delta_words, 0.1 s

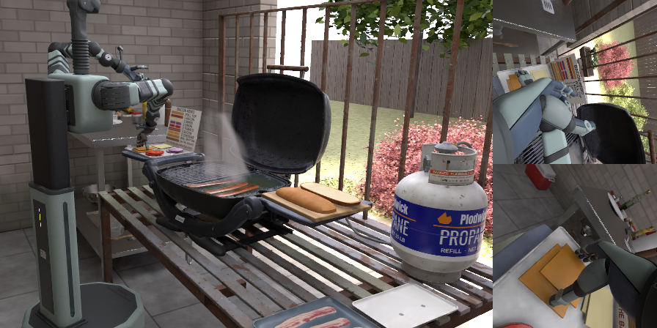R -525 495 2360, 1 100 -3, -62 3 78, 81, tips 12 -11 103, 18 90 104, 3 91 105, -10 91 102. L -484 114 2313, 100 -1 3, 1 -77 -64, 39, tips 12 -4 104, 13 -74 105, 6 -37 62, -8 -34 55. Base. Camera 772, 1 24 97, 100 -2 0

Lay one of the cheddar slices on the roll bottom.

R right 1 down 1 near 1 tipaway 0t500500500i500500500m500500500r500500500 L right 0 tipaway 0t500500500i500500500m500500499r500500500 B500500500
